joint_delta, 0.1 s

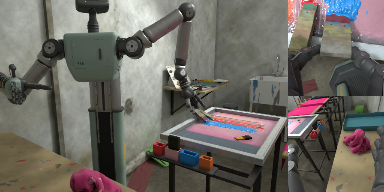R joints 11 38 5 121 -68 14 147, 491 -113 1160, 30 94 -17, 95 -32 -8, 126, tips 0 -75 145, 23 74 147, 0 74 147, -23 74 147. L joints 11 129 -123 136 34 -24 -144, 18 587 962, 17 38 -91, 89 -45 -2, 44, tips 0 32 145, 23 -86 142, 0 -30 146, -23 -80 145. Torso joints 816. Base. Camera 1366 466 1327, -97 -13 -20, -13 99 -2

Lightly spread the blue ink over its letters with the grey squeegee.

L431546595469399615588485t500478493i500499500m500533488r500500500 B500500500
